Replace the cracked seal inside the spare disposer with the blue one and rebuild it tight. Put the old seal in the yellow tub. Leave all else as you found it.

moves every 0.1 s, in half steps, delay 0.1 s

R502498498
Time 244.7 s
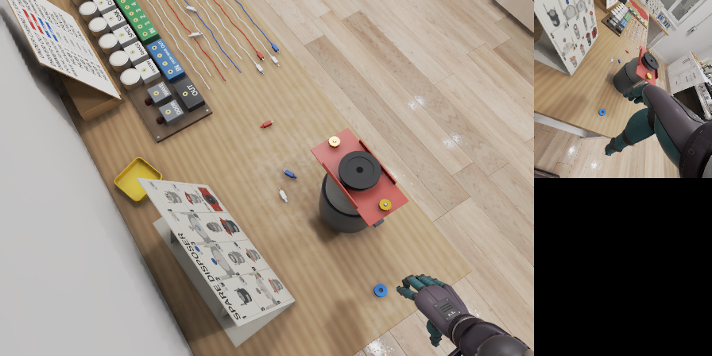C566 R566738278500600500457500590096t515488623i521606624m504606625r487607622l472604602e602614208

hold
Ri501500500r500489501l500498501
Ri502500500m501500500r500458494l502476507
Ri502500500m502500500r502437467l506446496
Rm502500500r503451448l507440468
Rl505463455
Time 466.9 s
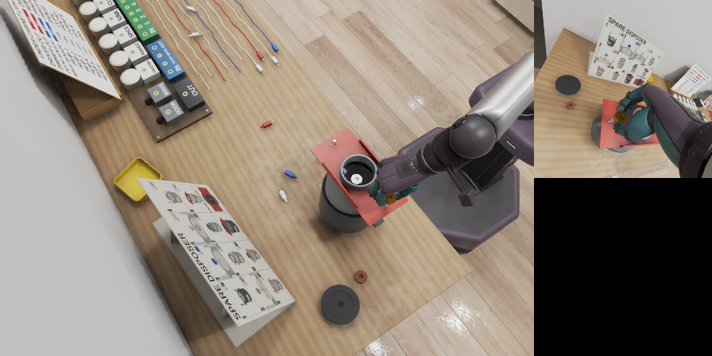C566 R558733340500600500401500484019t515528624i523563625m506562625r490543556l478542551e648669408

R500514502
R500514502
R502514502
R502512504
R502512504
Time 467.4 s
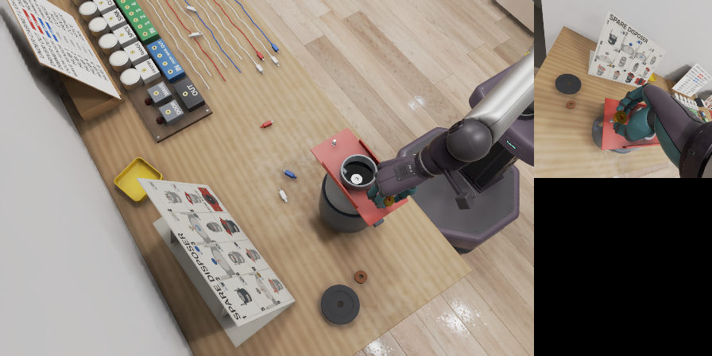C566 R558737340500600500401500484019t515528624i523563625m506562625r490543556l478542551e648669408

R500512502
R500514502
R500512502
R502508502
R502506502
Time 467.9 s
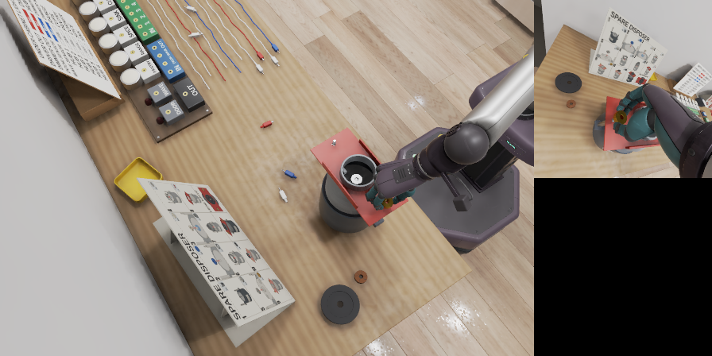C566 R558739340500600500401500484019t515528624i523563625m506562625r490543556l478542551e648669407

R502506502
R500508502
R502510502
R502512504
R502510504
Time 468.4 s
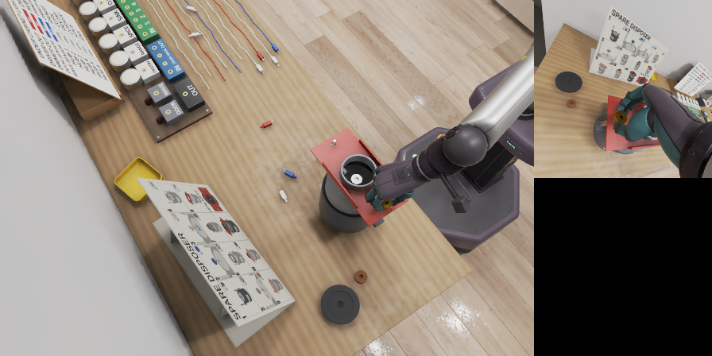C566 R558741340500600500401500484019t515528624i523563625m506562625r490543556l478542551e647669407

R502508504
R500506502
hold
R502502502
hold
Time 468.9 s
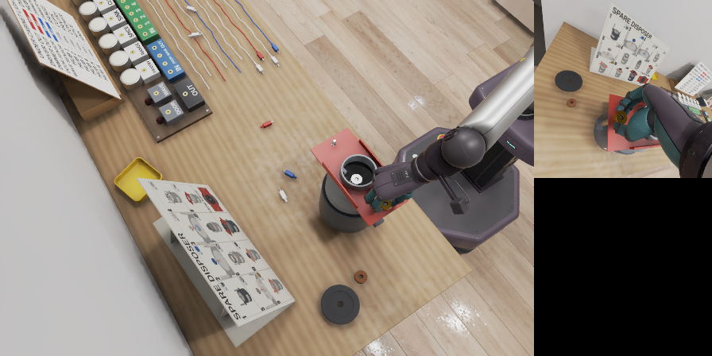C566 R558743340500600500401500484019t515528624i523563625m506562625r490543556l478542551e647670407

hold
R502498502t501511498i499494499m500495498
Rt500503500i500499500m500499500
R502496502t500498500i500501500m500501500
R504494502t500496500i500503500m500503500
R512494501t500494499i500507499m500508499r500500501l500500501
R524492506t500494499i500508499m500510499r500498504l500498504
R526494524t500497500i500506500m500508499r500499503l500499503
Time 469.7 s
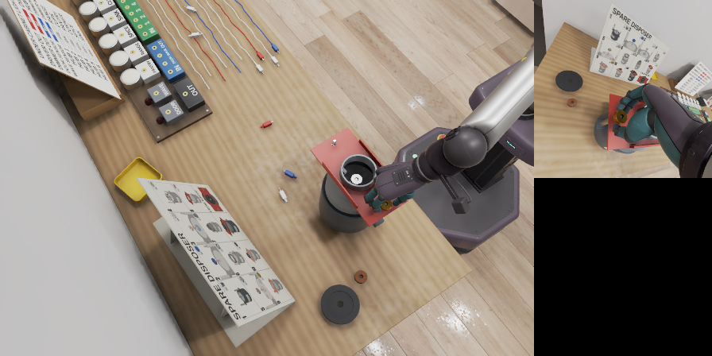C566 R559743340500600500401500484031t515523624i524569625m506569625r490543557l478542551e648669407

R524496546m500505500r500498506l501498505
R527498553i499498500m500501500l500500503
R534500545i498492499m500498500r500500504l500500503
R541500516i498487499m500497500r500500502l501500502
R542500484i499485499m500497500r500500502l501500501
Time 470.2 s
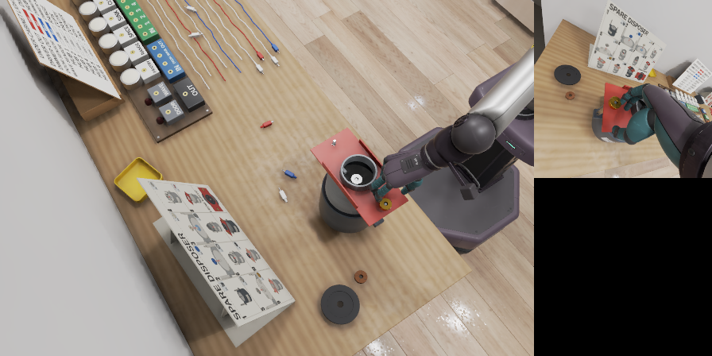C566 R564742348500600500401500485042t515521624i523581626m506575625r490541564l478540557e653667413

R532498453i500487498r500500502l501500501
R518500431l500499501
R498502432i501500500
R484502436i501505501
R469504461i501506501m501507503
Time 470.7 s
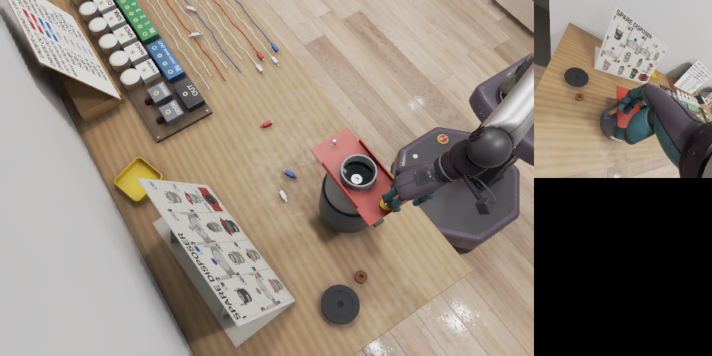C566 R568741338500600500401500485030t515521624i523567624m506566623r490540566l478539559e653667410

R461504489m501508503
R464502525
R474498548m500501500
R490498567m500499499
R503498575m499496499
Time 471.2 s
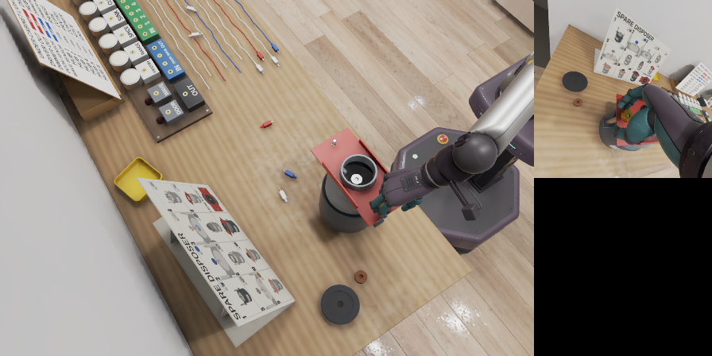C566 R562742338500600500401500484038t515521624i524572625m508578626r490540566l478539559e649669406

R520498564m499493498
R534500547m499493499
R541500516i497488499m500498500
R542500482i498486499m500501500
R532500453i499487499m500502500
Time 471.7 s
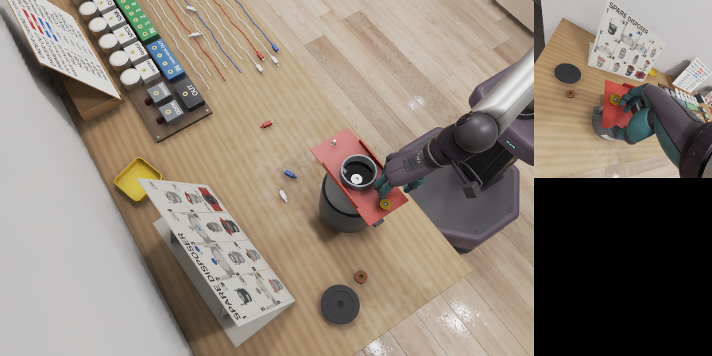C566 R565742348500600500401500485038t515521624i523577625m506571625r490540566l478539559e654666413

R520500431i501491499
R500502430i501499500
R486502436i501504500
R469504459i501506501m501507503
R463504487m501508503
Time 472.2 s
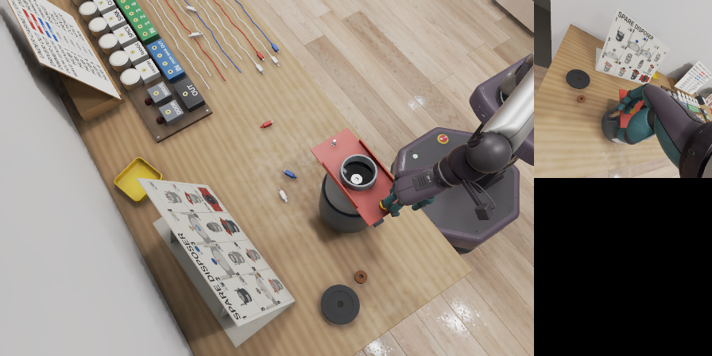C566 R567742336500600500401500485031t515521624i523568625m506567623r490540566l478539559e652668408

R464502523m501507503
R474498548i500501500m500501500
R488498567m500499500
R503498575m499496499
R520498564m499493498
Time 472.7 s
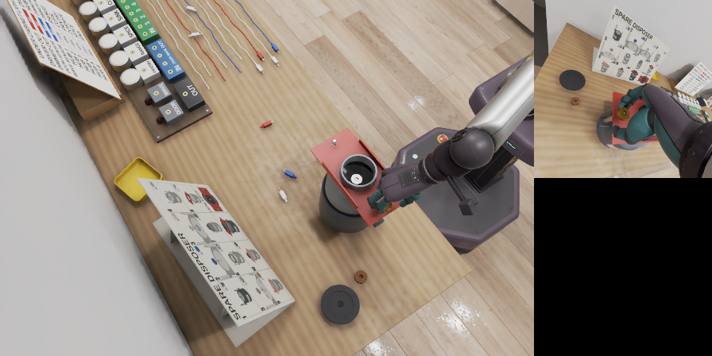C566 R561743341500600500401500484040t515521624i524575626m507578627r490540566l478539559e649669408

R534500547m499494498
R543500514i498488499m500499500
R542500482i499487499
R532500453i500489498
R520500431i501494499
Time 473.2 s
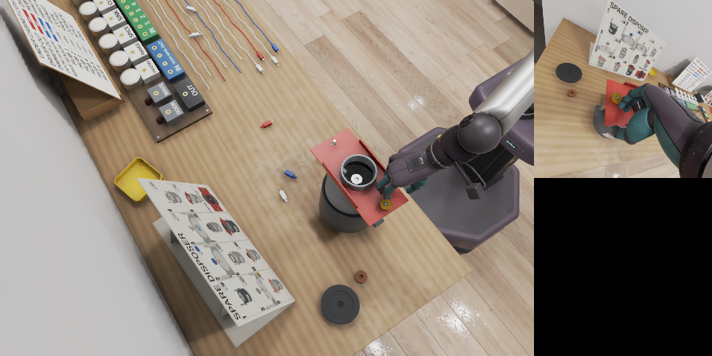C566 R567742347500600500401500485034t515521624i522569625m506572625r490540566l478539559e654666413

R500500430i502500500
R486502436i501504501m501503501
R469504459i500505501m501508502
R463504487m501509502
R464502523m500508502
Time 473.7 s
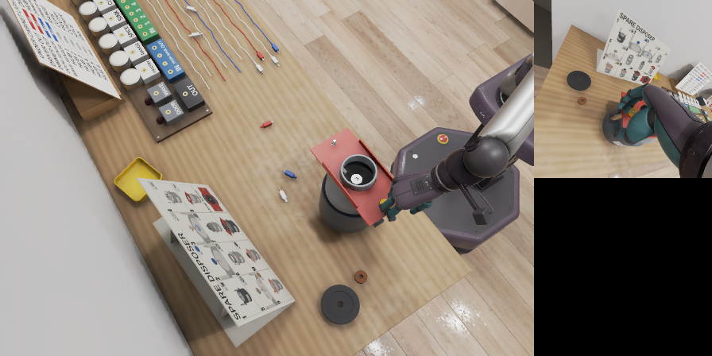C566 R566743334500600500401500485035t515521624i524571625m506571625r490540566l478539559e651669406

R474498548m500501500
R490498565m500498500
R504498573
R521498562m499493499
R534500547
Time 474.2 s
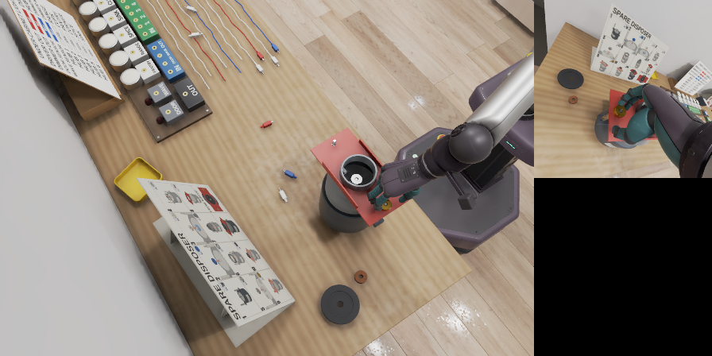C566 R561743343500600500401500484041t515521624i525580626m507575626r490540566l478539559e650668409

R543500516i499488499m499498499
R544500482i499487499m500501500
R532500453i500489498m500501500
R520500431i501493499
R500500430i501500500
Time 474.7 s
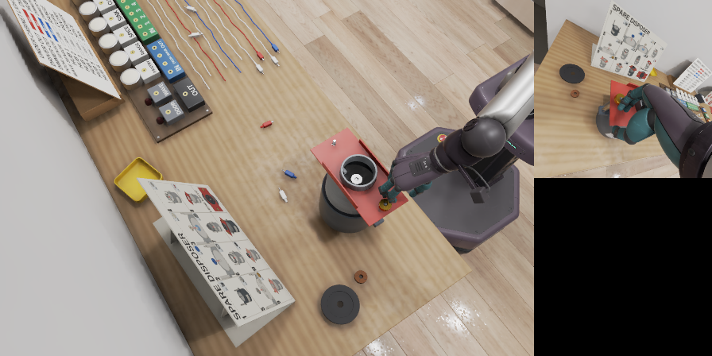C566 R568743344500600500401500485033t515521624i523567624m506572625r490540566l478539559e654666413

R486500436i501504501m501503501
R471504459i500505501m501507503
R463504487i500504501m501508503
R464502523i500502500m501506502
R470498544m500502500
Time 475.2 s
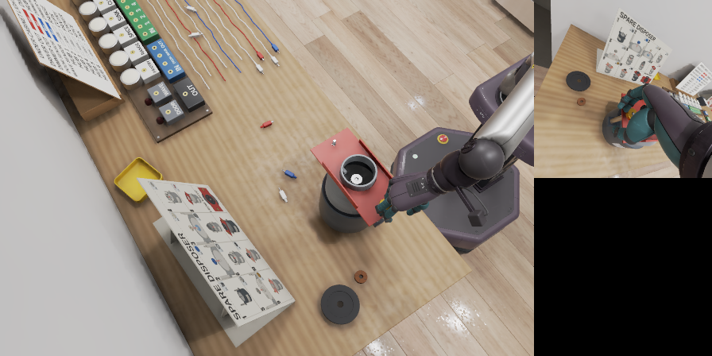C566 R564743334500600500401501485036t515521624i523571626m507573626r490540566l478539559e649669405

R472498544
R471498532m499498499e485500511
R479498514m499496499
R488498505
Rm500498500
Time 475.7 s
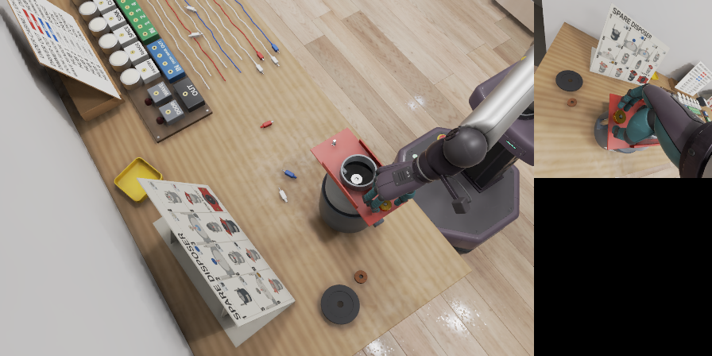C566 R558743340500600500401500484037t515521624i524572625m506574625r490540566l478539559e647669408

Rm500499500
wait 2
R514500479
R526502460
R533504463
R531502489
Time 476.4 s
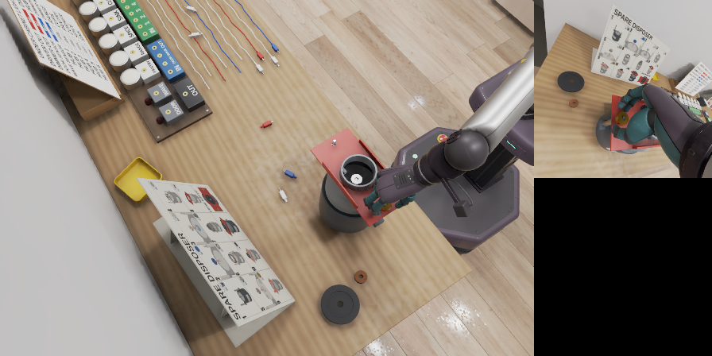C566 R559743337500600500401500484036t515521624i524572625m506572625r490540566l478539559e647670406

R514498523
R496498548
R492500568
R494500570m498493498
R489498531m498491498
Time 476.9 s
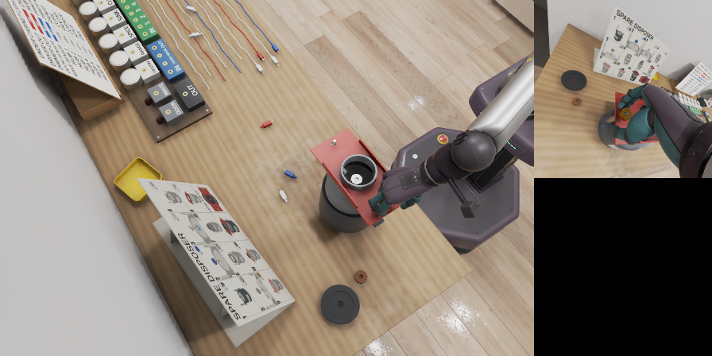C566 R561743340500600500401500484040t515521624i524573625m507579627r490540566l478539559e649668409

R481500486i498493499m499494498
R490500449i498490499m500499500
R508500434i499493499m501502500
R524498456i500497500m501502501
R529498487i500501500
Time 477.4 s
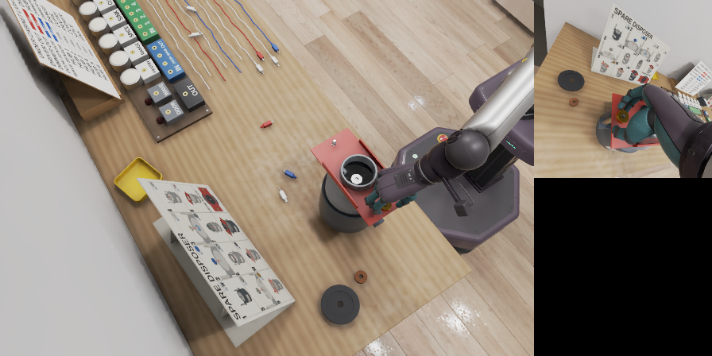C566 R560744338501600500401501484035t515521624i523570625m506572625r490540566l478539559e647670406

R512498523i500502500
R496498548
R490500565
R494500572m498494498
R489500533m498491498
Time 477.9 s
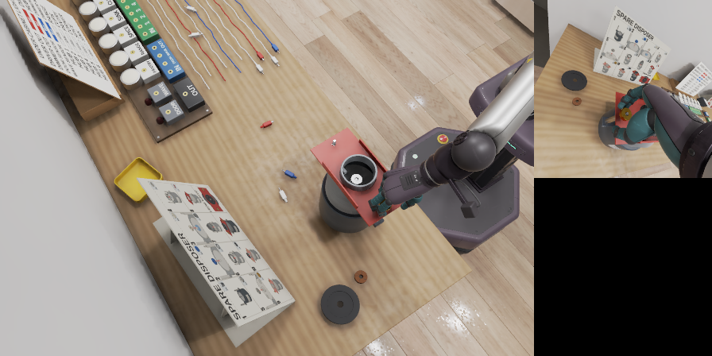C566 R562743339500600500401500484040t515521624i523572625m508579627r490540566l478539559e649668408

R481500488i499493500m499493498
R490500449i499491500m500499500
R508500434i499493500m500502501
R524500456i500497500
R529498487i500501500
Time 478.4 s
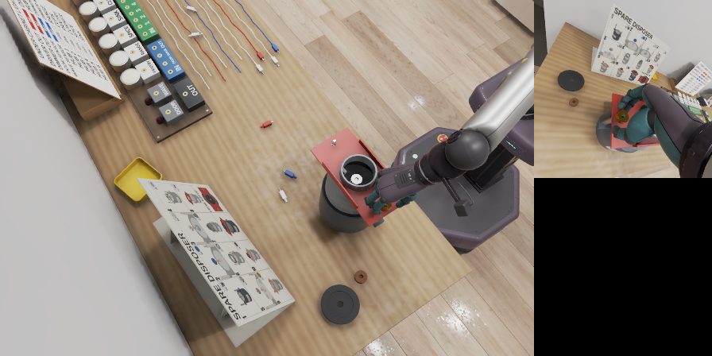C566 R560744338501600500401501484035t515521624i524571626m506572625r490540566l478539559e647670406

R512496523
R496498548i500502500
R490500565m500496499
R494500572m499493498
R487498533m499490498
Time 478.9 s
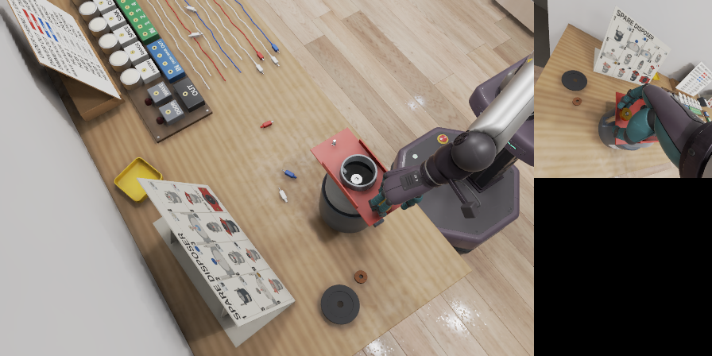C566 R562743339500600500401500484040t515521624i524572626m507580627r490540566l478539559e649668408

R476500494i498493499m499492498
R476500476i498490499m500498500
R484500480i498492498m500502500
Ri500499500
hold
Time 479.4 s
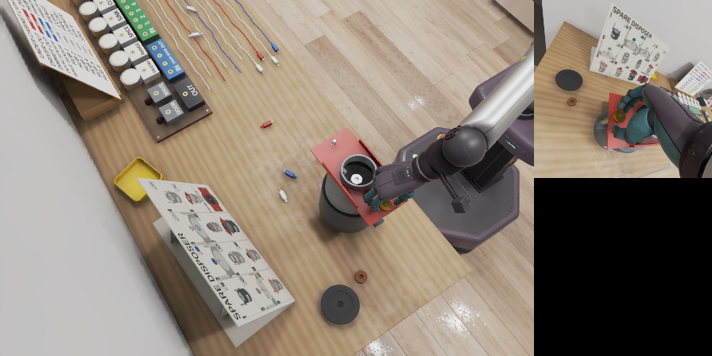C566 R558744341501600500401501484034t515521624i523570625m506570625r490540566l478539559e647669407

Ri501502501
Ri500501500
R500500502t500505500i500495500m500496501
hold
Rt500505500i500495500m500495500
Rt500504500i500494500m500494500
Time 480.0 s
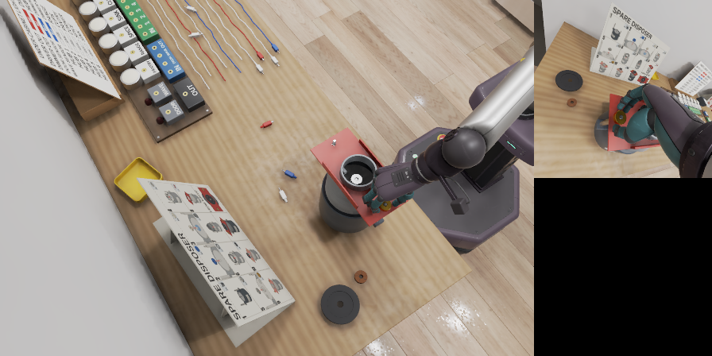C566 R558744340500600500401500484029t515525624i524568626m506569626r490540566l478539559e647670407

Rt500504500i500495500m500494500
Rt500499500i500494500m500495500
Rt500506499i499496499m500497499
Rt502519495i498491497m500492496r500500498l501500498
R502500502500510500500t503530489i498486495m499487494r500500497
R502498502500530500500t504532487i498484494m499486493r500500497l501501497
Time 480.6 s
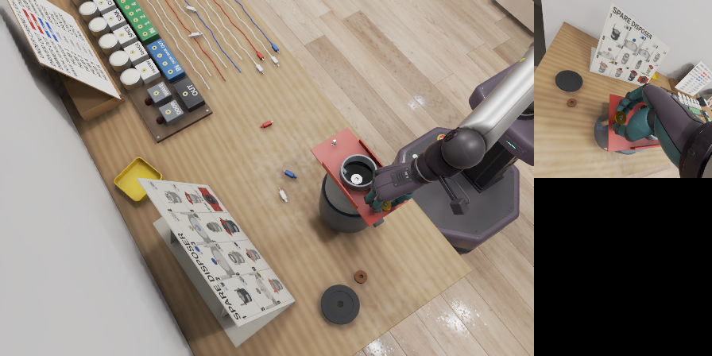C566 R558744340500600500401500484020t515527624i524563626m506563625r490540565l478539559e647670407

R500498502500548500500t504532487i497482493m499484493r500500497
R500498502500558500500r500500497l501501498
R500498502500562502500r500500497l500500498
R502498504500562502500t508532487r500500497l500500498
R502498504500564500500
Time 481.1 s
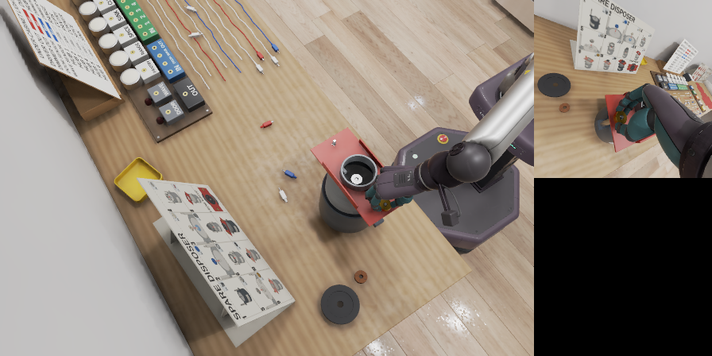C566 R558744340500600500401500514018t512529624i524562625m506563625r490540561l479540555e647672400

R502498504500564500500r500501497l500501498
R502498504500564500500
R502498504500564500500t510532487m499483492l500501498
R502498504500552500500
R501498506502534498500t511532487i497485494r500501499l500501499
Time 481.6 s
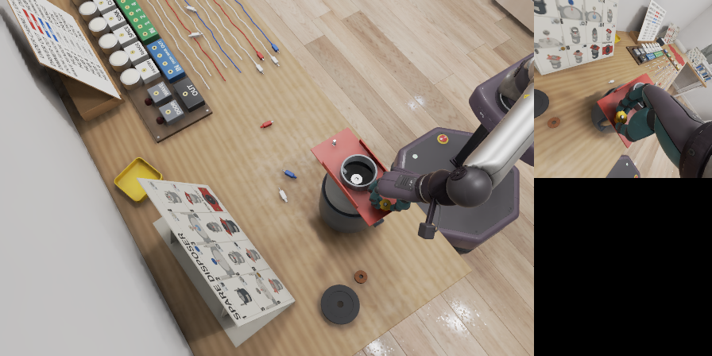C566 R558744340499600499417500556018t511529624i524561625m506564626r490541557l478541552e644678390

hold
R505498507500506498500
hold
hold
hold
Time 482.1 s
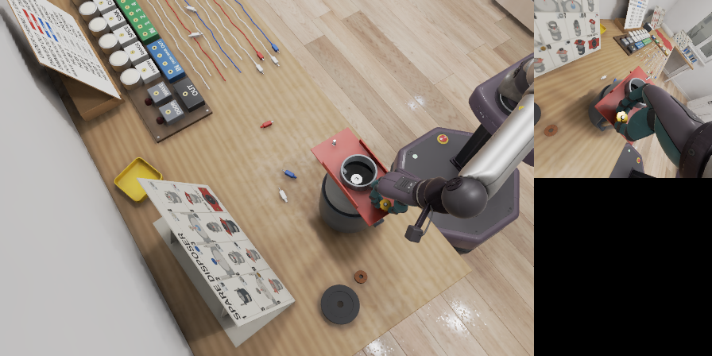C566 R557744340500600500426500567017t513530624i524560625m507564626r490542556l478542551e643681386

R502498504500500500500
hold
Rt510531487m499481491r500501499
hold
R502498502
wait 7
R504498504t507525490i498489496m498484493
R505498507t503510498i499496499m499494498
Rt500499500i500501500m500501500
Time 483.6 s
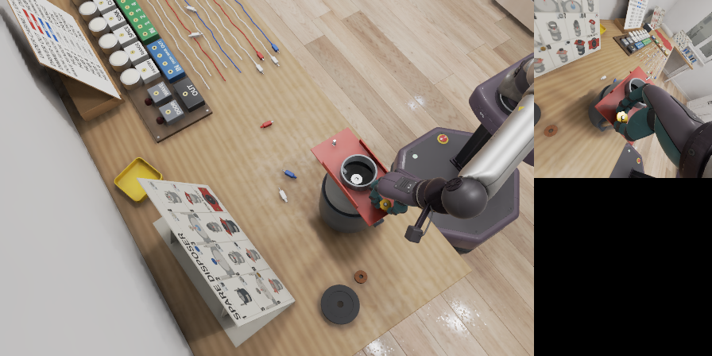C566 R557744340499600500426500567016t515530624i524560625m507564626r490543556l478542551e642681386

R505498507500496498500t500497500i500503500m501503500
R503498506500474498500t500495500i500504500m500504500
R502498504500450498500t500491500i500510500m500508499r500499502l500499501
R502498504500432500500t500494500i499511499m499506499r500498506l501498505
R502498504500424500500i499507500m499503500r500499504l500499503
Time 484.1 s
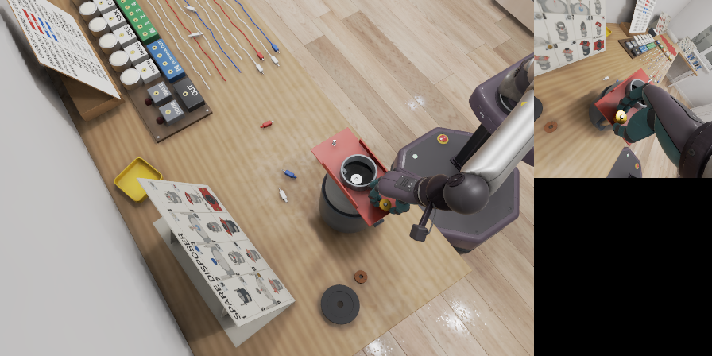C566 R558744340500600500419500559029t515524624i524566625m507570626r490542556l478542551e644678389

R502498502498422500500i500502500m499500500r500499507l501499505
R502498502498422500500l500499504
R500498502498422502500i500499500m500499500r500499504
R500498504498426502500r500500502l500499502
R500496502500446502500
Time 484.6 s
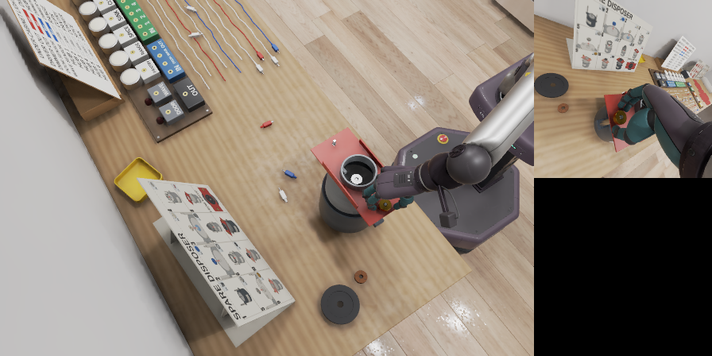C566 R558744340501600500400501508037t515521624i524573625m506573625r490540565l478539558e647671401

R502496504l501500501
hold
hold
R500498502498500500500
hold
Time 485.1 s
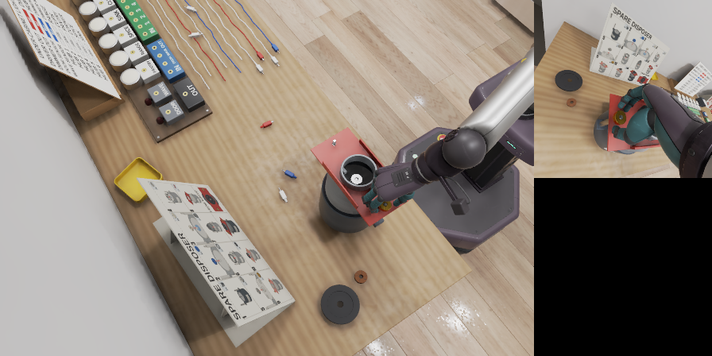C566 R558744340500600500401500484036t515521624i523572625m507572625r490540566l479539559e647669407

hold
R514500479
R526500460
R535500463
R531500489
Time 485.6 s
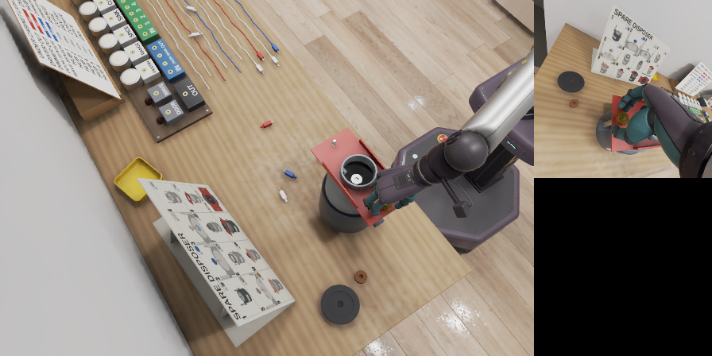C566 R559744337500600500401500484036t515521624i523572625m507572625r490540566l479539559e647670405

R514498523
R496498548
R490498565m499497499
R494500570
R487500537m497490498
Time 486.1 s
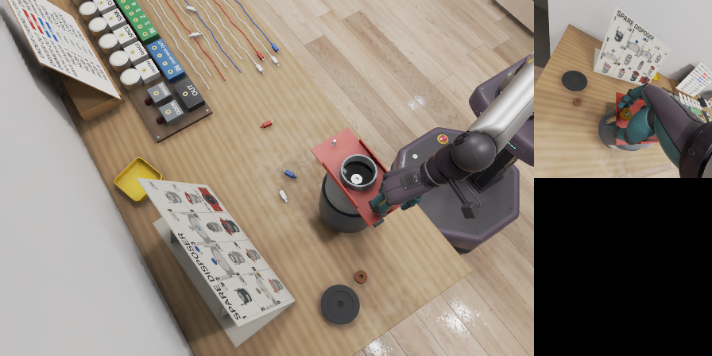C566 R562744339500600499401500483040t515521624i523573625m508580627r490540566l479539559e650668408

R481500490i498494499m499492498
R488500455i497490499m500498499
R508500436i499492499m501501500
R524500456i500497500m501502501
R529498485i501501501
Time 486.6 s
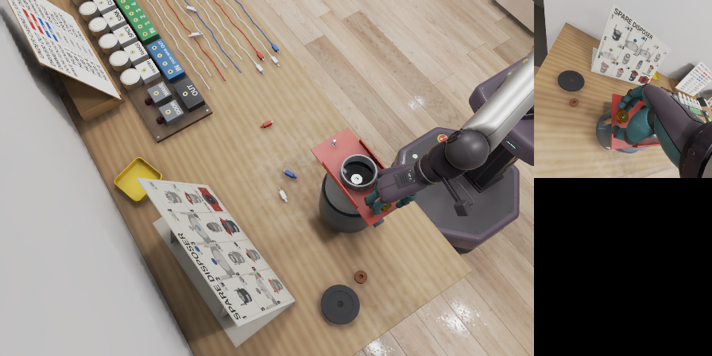C566 R560744338500600500401500484035t515521624i523571625m506572625r490540566l479539559e648670406

R512496521
R496498548i500502500
R490500567m499497499
R494500572m498494499
R487500537m497490498
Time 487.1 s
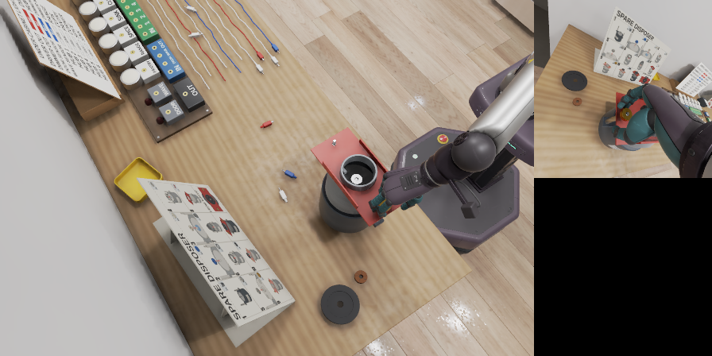C566 R562744339500600499401500483040t515521624i524572625m509580627r490540566l479539559e650668408

R476500494i498494499m499491498
R476500476i498490499m500498499
R484500477i499492499m500502500
Ri500498500
Ri500501500
